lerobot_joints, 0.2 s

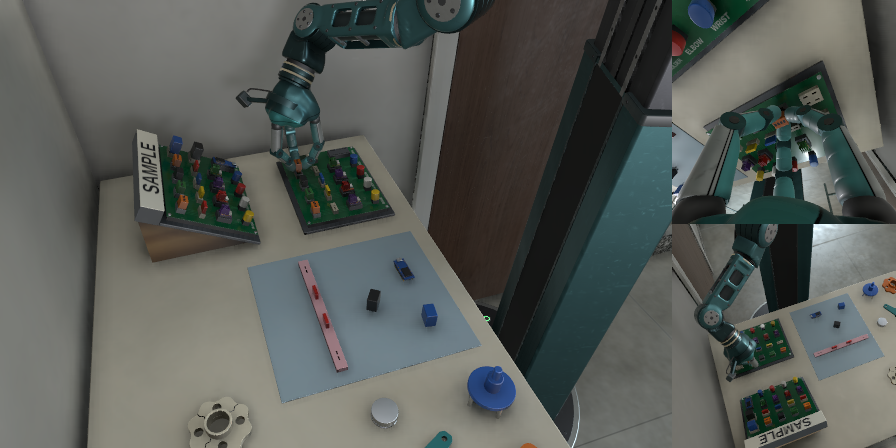R joints 32 9 65 43 -76 86, 401 -112 809, -2 4 -100, -63 -78 -2, 8, tips 0 -13 153, 9 5 152, -12 7 153. Torso joints 839. Base. Camera 274 686 1370, 5 -74 -67, -100 -6 0
{"j1.pos": 32.1, "j2.pos": 9.1, "j3.pos": 65.5, "j4.pos": 42.6, "j5.pos": -75.9, "j6.pos": 86.4, "grip.pos": 5, "thumb_x.pos": 0.0, "thumb_y.pos": -13.2, "thumb_z.pos": 152.6, "index_x.pos": 8.6, "index_y.pos": 5.0, "index_z.pos": 152.1, "middle_x.pos": -11.8, "middle_y.pos": 6.8, "middle_z.pos": 153.0, "t1.pos": 838.5, "forward.pos": 0.0, "left.pos": 0.0, "turn_left.pos": 0.0}

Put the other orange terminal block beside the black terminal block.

{"j1.pos": 32.0, "j2.pos": 9.6, "j3.pos": 63.7, "j4.pos": 42.7, "j5.pos": -74.8, "j6.pos": 85.5, "grip.pos": 0, "thumb_x.pos": -1.0, "thumb_y.pos": -3.4, "thumb_z.pos": 147.5, "index_x.pos": 0.4, "index_y.pos": 0.9, "index_z.pos": 147.8, "middle_x.pos": -0.8, "middle_y.pos": -4.2, "middle_z.pos": 145.0, "t1.pos": 838.6, "forward.pos": 0.1, "left.pos": 0.0, "turn_left.pos": 0.0}
